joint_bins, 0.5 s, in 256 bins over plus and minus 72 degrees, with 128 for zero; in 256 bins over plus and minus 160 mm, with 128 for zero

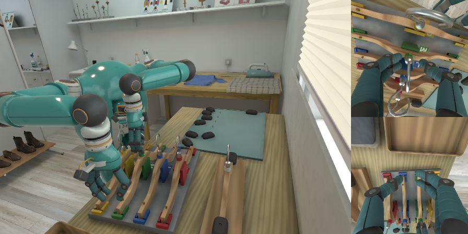R joints 105 75 -74 79 -80 93 0, 569 -345 174, 0 1 -100, -88 -47 0, 27, tips 0 -22 146, 12 21 147, -12 22 147. L joints 120 17 -73 82 -83 92 -140, 411 -139 159, 0 0 -100, -64 77 0, 36, tips 0 29 145, 12 -23 146, -12 -24 147. Torso joints 424. Base. Camera 1004 -512 563, -66 63 -40, 71 70 -7

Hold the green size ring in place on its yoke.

128 128 128 128 128 128 128 54 128 128 128 128 128 128 128 128 128 125 128 126 130 125 125 129 63 128 126 128 128 128 128 128 128 128 128 128 128 128
